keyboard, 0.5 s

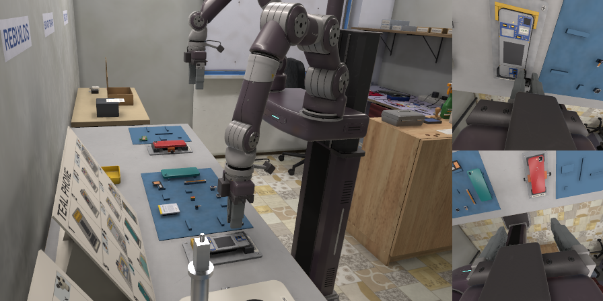R -99 250 1360, 0 100 0, -32 0 95, 94. L 50 480 779, -1 100 0, -32 -1 95, 15. Base. Camera 534, 2 35 94, 100 -6 0

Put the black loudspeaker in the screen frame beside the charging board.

L> d10 f5 s46 x3
